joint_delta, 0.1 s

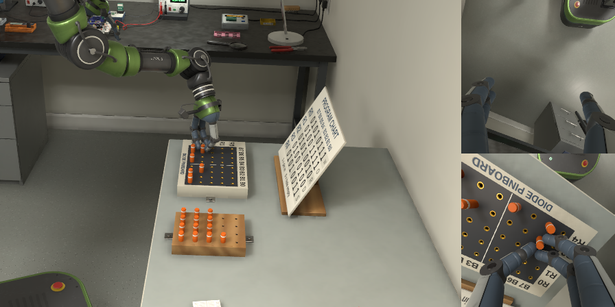R joints -13 16 62 -40 -81 -82, 552 -186 54, 0 0 -100, -21 98 0, 2, tips 0 -11 143, 12 15 147, -12 1 142. L joints 41 33 50 -27 -113 -45, 444 593 138, 0 0 -100, -100 0 0, 126, tips 0 75 145, 12 -74 147, -12 -74 147. Torso joints 845. Base. Camera -85 -1660 895, 39 79 -47, 91 -41 5

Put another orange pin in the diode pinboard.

R512475578502468458512t500494501i500504500m500512504 L501498503500499499500 B500500500
